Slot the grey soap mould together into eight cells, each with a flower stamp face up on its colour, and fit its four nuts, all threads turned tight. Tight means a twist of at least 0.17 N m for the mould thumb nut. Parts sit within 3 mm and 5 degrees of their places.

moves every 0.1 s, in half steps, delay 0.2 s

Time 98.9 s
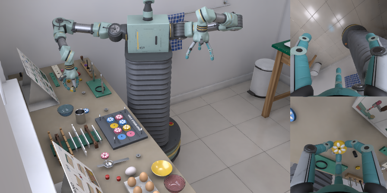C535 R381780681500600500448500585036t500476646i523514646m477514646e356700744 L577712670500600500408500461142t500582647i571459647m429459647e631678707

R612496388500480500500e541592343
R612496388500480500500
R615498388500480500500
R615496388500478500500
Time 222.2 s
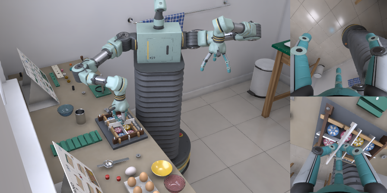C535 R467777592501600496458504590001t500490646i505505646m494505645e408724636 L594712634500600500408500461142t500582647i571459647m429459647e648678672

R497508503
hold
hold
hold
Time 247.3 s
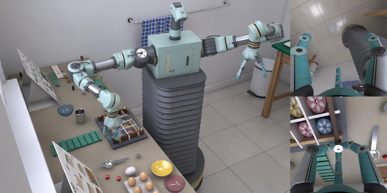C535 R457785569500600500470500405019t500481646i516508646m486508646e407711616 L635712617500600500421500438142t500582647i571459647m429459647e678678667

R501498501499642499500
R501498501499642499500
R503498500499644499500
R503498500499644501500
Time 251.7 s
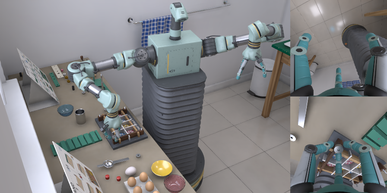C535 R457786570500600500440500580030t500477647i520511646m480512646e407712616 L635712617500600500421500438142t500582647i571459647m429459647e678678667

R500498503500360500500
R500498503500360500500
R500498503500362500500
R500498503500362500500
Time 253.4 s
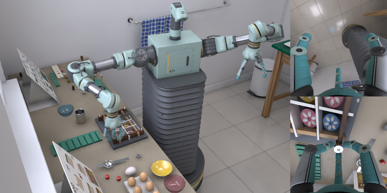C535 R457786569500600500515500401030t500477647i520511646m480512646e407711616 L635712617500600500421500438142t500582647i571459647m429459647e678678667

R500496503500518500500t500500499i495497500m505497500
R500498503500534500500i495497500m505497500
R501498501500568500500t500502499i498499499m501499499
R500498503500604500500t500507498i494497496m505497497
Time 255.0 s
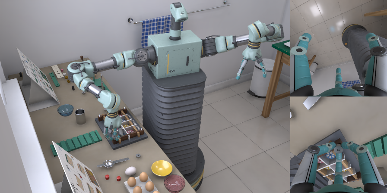C535 R457786570500600500422500563019t500482646i515508646m485510646e407712616 L635712617500600500421500438142t500582647i571459647m429459647e678678667

R501496501499638501500
R501496501499640501500
R501496501499640501500
R501496501500640500500
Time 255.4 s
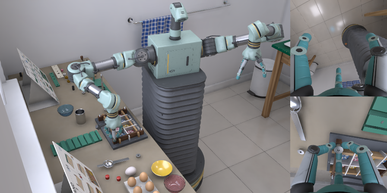C535 R457786570500600500496500600019t500483646i515509646m485510646e407712616 L635712617500600500421500438142t500582647i571459647m429459647e678678667

R501496501499638499500
R501496501499638499500
R501496501499638501500
R501494501500640500500
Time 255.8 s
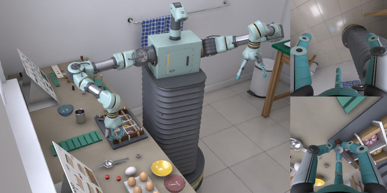C535 R457786570500600500573500568019t500483646i515508646m485510646e407712616 L635712617500600500421500438142t500582647i571459647m429459647e678678667

R501496501500640500500t500509496i487494493m510490494
R501496501499640499500
R501496501499640501500
R500496500499632501500i485498494
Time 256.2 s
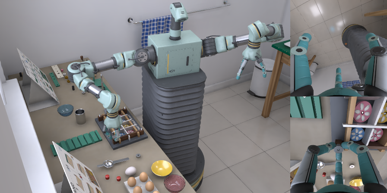C535 R457786570500600500599500490019t500482646i516507646m485509646e407712616 L635712617500600500421500438142t500582647i571459647m429459647e678678667

R500496500500592500500i483502493m511489493
R500496500499546499500i484503494
hold
Rm513492493
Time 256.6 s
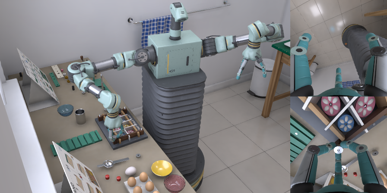C535 R457786570500600501569501428019t500483646i516505646m483508646e407713616 L635712617500600500421500438142t500582647i571459647m429459647e678678667

hold
R500498503500500500500
hold
Ri486501495m514494493
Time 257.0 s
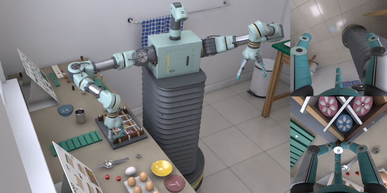C535 R457786570500600500567500426019t500483646i515506646m482507646e407712616 L635712617500600500421500438142t500582647i571459647m429459647e678678667

hold
R500498503500500500500
hold
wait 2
R500498500500496500500t500506497i489498495m515494493
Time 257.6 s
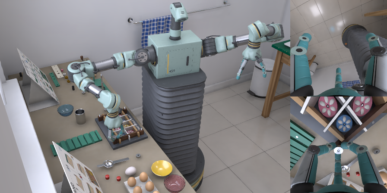C535 R457786570500600501567500425019t500484646i514507646m481508647e407712616 L635712617500600500421500438142t500582647i571459647m429459647e678678667

R499496499499482501500t500503499i494500498m508497497
R500494497499462501500t500499500i500500501m500500501
R500494497499426501500t500499500i501501500m498501500
R500496497500392500500t500498500i502502500m497502500
R499498499500368500500t500498499i502502499m497503499
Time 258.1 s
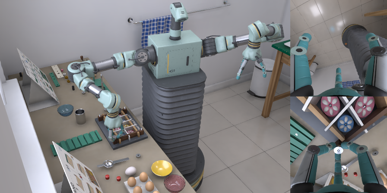C535 R457786570500600500573501432021t500482646i515508646m481508647e407712616 L635712617500600500421500438142t500582647i571459647m429459647e678678667

R499498501500362500500i502501499m498501500
R500498503500362500500t500499499
R501496504500360500500
R500498503500360500500
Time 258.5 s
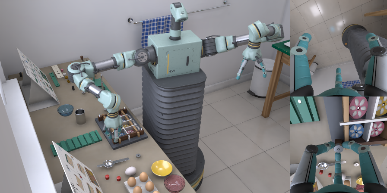C535 R457786569500600500600500497028t500479646i518510646m478510647e407712616 L635712617500600500421500438142t500582647i571459647m429459647e678678667

R500498503500360500500
R500498503501362501500t500499501i501501501m501501500
R500496503500360500500
R500498503500360500500i501501500
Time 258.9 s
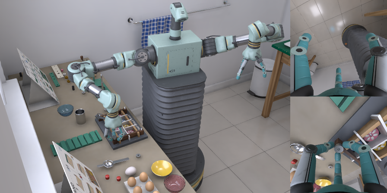C535 R457786570500600500568500574028t500479646i519510646m478510647e407712616 L635712617500600500421500438142t500582647i571459647m429459647e678678667

R500498503500360500500
R500498503500362500500
R500498503500362500500m501501500
R500498503500362500500
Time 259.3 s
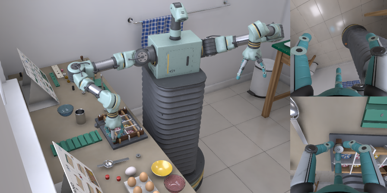C535 R457786570500600500489500599029t500478647i519511646m479510647e407712616 L635712617500600500421500438142t500582647i571459647m429459647e678678667

R499496501500360500500
R500496503500360500500
R501496501500360500500
R500498503500360500500t500499500i500501501
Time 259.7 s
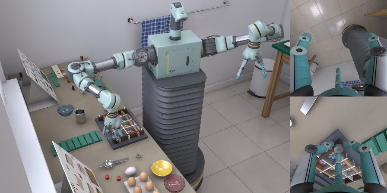C535 R457786570500600500418500557029t500478647i520511646m480511647e407712616 L635712617500600500421500438142t500582647i571459647m429459647e678678667

R501498501500360500500
R500498503500362500500
R500498503500362500500
R500498503500362500500
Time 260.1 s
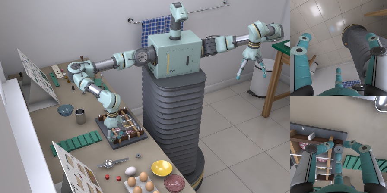C535 R457786570500600500403500475030t500477647i520512647m480511647e407712616 L635712617500600500421500438142t500582647i571459647m429459647e678678667

R500498503500360500500
R499496501500360500500
R499496501500368500500
R500496500500408500500
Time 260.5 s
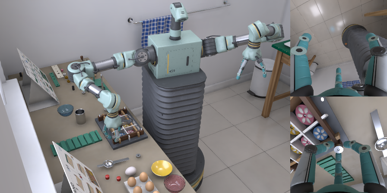C535 R457786570500600500455500411030t500477647i520512647m480511647e407712616 L635712617500600500421500438142t500582647i571459647m429459647e678678667

R501498501500454500500
hold
R500498503
hold
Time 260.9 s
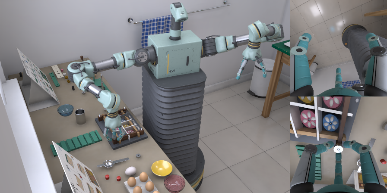C535 R457786570500600500515500401030t500477647i520512647m480511647e407712616 L635712617500600500421500438142t500582647i571459647m429459647e678678667

Rt500504500i496497500m504498500
R500498503500502500500t500505500i495497500m505498500
R500498503500508500500t500505500i495497500m505498500
R500498503500518500500t500505500i495497500m505497500
R500496503500534500500t500502499i497498499m502498499
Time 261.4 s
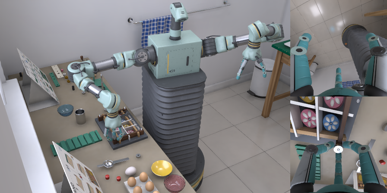C535 R457786570500600500515500401025t500479647i517510647m482510647e407712616 L635712617500600500421500438142t500582647i571459647m429459647e678678667

R500498503500568500500t500505497i493496496m507496496
R500498503500604500500t500509495i488494493m511493493
R500498503499630501500t500510495i486493492m512492493
R500496503499638501500t500509496
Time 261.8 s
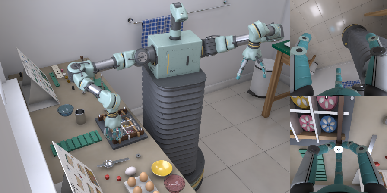C535 R457786570500600500495500400021t500481647i516509647m484510647e407712616 L635712617500600500421500438142t500582647i571459647m429459647e678678667

R500496503499640501500m511492494
R500496503500640500500i487494493
R500496503500640500500
R500496503499640499500
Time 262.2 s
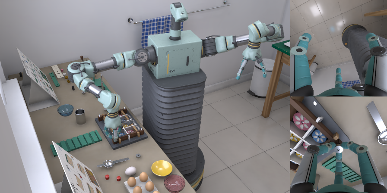C535 R457786570499600500424500435019t500482646i515508646m485510646e407712616 L635712617500600500421500438142t500582647i571459647m429459647e678678667

R500496503497640500500
R500496503499640501500
R501496501500638500500
R501496501500638500500
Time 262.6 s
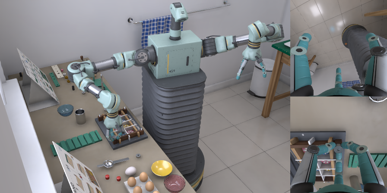C535 R457786570500600500401500515019t500482646i515508646m485509646e407712617 L635712617500600500421500438142t500582647i571459647m429459647e678678667

R500496503500640500500
R500496503499640501500i487495494m511491494
R501494501499640501500
R501496501499638501500
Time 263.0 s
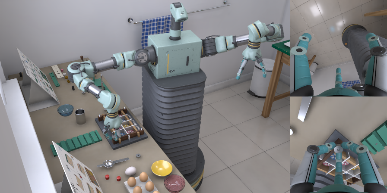C535 R457786570500600500446499584019t500482646i515508646m485509646e407712616 L635712617500600500421500438142t500582647i571459647m429459647e678678667

R501496501499640499500m507485493
R501496501499634499500
R501496501497608500500m506485494
R501496499499578501500
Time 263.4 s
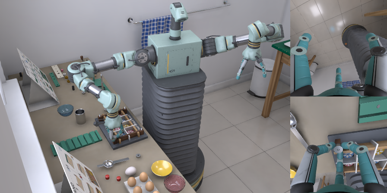C535 R457786570500600501528500596019t500482646i514509646m487512646e407712616 L635712617500600500421500438142t500582647i571459647m429459647e678678667

R501494499499556501500
R500496497500548500500
R499496499500546500500
R499496499499550499500
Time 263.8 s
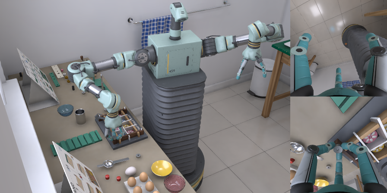C535 R457786570500600500575500566019t500481646i513509646m485510646e407712616 L635712617500600500421500438142t500582647i571459647m429459647e678678667

R499494499497576500500t500510496i490493495m508486494
R499494499499608501500
R499496499499630501500
R499496499499638501500
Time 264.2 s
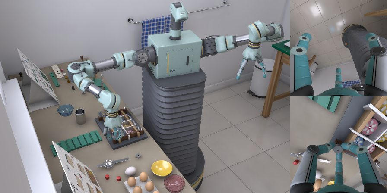C535 R457786570500600501592500538019t500481646i513509646m485510646e407712617 L635712617500600500421500438142t500582647i571459647m429459647e678678667

R499496499497640500500
R497496500497632500500i487498494m508485493
R497496500500592500500i487501494
R497496500500546500500
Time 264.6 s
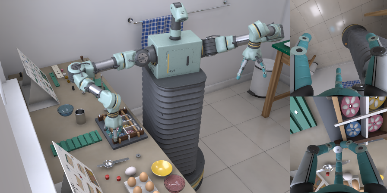C535 R458786570500600500591501459019t500481647i515505646m484510647e407713616 L636712617500600500421500438142t500582647i571459647m429459647e678678667

hold
Ri490498495
R494496500
hold
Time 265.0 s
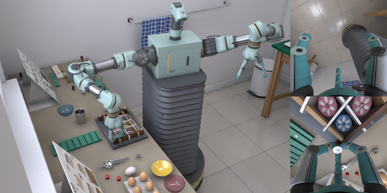C535 R458786570500600501568500426019t500481647i513507646m482508647e407713616 L636712617500600500421500438142t500582647i571459647m429459647e678678667

R499498501500500500500
Rm511488493
hold
Ri491499496
R500498503500500500500
